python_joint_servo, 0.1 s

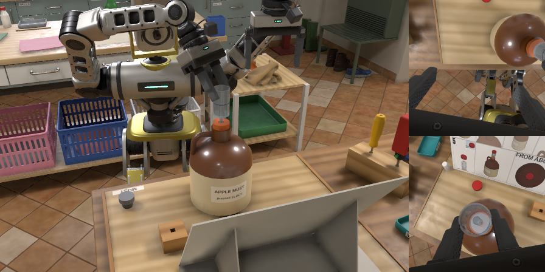R joints 139 -4 -98 68 -58 67 -150, 428 173 326, 41 42 -81, 71 -70 0, 38. L joints -16 144 42 71 139 -115 21, 376 308 377, 0 0 -100, 0 -100 0, 110. Torso joints 262. Base. Camera 1262 85 700, -86 5 -51, 7 100 -2
right.servo_j([2.426, -0.078, -1.703, 1.181, -1.007, 1.166, -2.625])
right.gripper.move(0.038)
left.servo_j([-0.275, 2.518, 0.728, 1.237, 2.420, -2.002, 0.360])
left.gripper.move(0.110)
torso.move(0.262)
base.move(0.000, 0.000, 0.000)

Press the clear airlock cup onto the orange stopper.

right.servo_j([2.416, -0.064, -1.709, 1.223, -1.016, 1.130, -2.601])
right.gripper.move(0.028)
left.servo_j([-0.274, 2.518, 0.728, 1.236, 2.420, -2.003, 0.359])
